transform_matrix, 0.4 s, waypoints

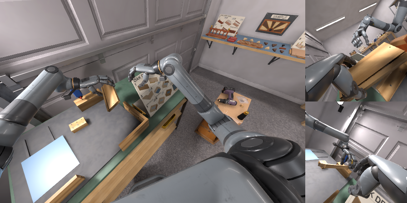R 575 -88 290, 18 43 -89, 59 68 45, 42, tips 17 17 124, 26 76 125, 6 76 124, -15 78 121. L 656 85 215, 3 -56 -83, -11 82 -56, 78, tips 18 -3 124, 28 -98 125, 6 -98 125, -17 -98 121. Base. Camera 124 -26 635, 62 -22 -75, -33 -94 0
right matrix: -0.790 0.586 0.179 0.575 0.599 0.676 0.429 -0.088 0.131 0.446 -0.885 0.290; gripper: 0.042; thumb: 0.017 0.017 0.124; index: 0.026 0.076 0.125; middle: 0.006 0.076 0.124; ring: -0.015 0.078 0.121
left matrix: -0.994 -0.111 0.025 0.656 -0.106 0.820 -0.563 0.085 0.042 -0.562 -0.826 0.215; gripper: 0.078; thumb: 0.018 -0.003 0.124; index: 0.028 -0.098 0.125; middle: 0.006 -0.098 0.125; ring: -0.017 -0.098 0.121
base: 0.000 0.000 0.000

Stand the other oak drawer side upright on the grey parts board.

right matrix: -0.971 0.215 0.107 0.582 0.234 0.745 0.625 -0.026 0.055 0.632 -0.773 0.284; gripper: 0.044; index: 0.026 0.077 0.125; ring: -0.016 0.078 0.121
left matrix: -1.000 0.004 0.002 0.664 0.002 0.711 -0.703 0.072 -0.004 -0.703 -0.711 0.243; gripper: 0.065; thumb: 0.022 -0.058 0.109; index: 0.025 -0.066 0.125; middle: 0.006 -0.086 0.125; ring: -0.016 -0.086 0.122
base: 0.000 0.000 -0.001
